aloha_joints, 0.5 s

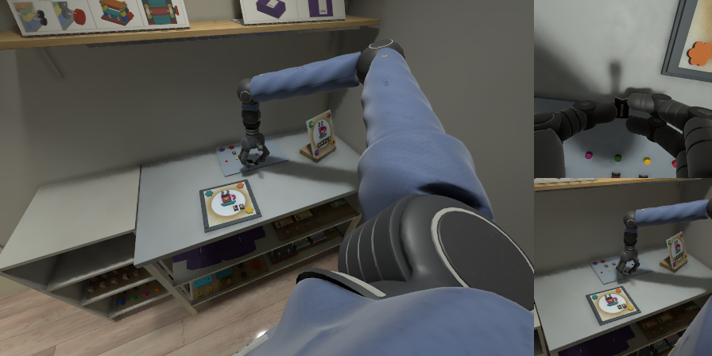R joints 105 60 -120 97 -73 5 53, 739 -525 857, 0 -1 -100, 29 96 -1, 11, tips 0 -19 159, 15 14 161, -15 15 160. Torso joints 672. Camera 118 -63 1492, 54 -48 -69, -66 -75 0
[1.841, 1.049, -2.093, 1.694, -1.279, 0.081, 0.918, 0.07, 0.000, -0.019, 0.159, 0.015, 0.014, 0.161, -0.015, 0.015, 0.160, 0.672]

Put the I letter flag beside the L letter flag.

[1.807, 1.015, -2.043, 1.932, -1.287, 0.020, 1.227, 0.00, 0.000, -0.016, 0.158, 0.015, 0.013, 0.160, -0.015, 0.013, 0.160, 0.678]
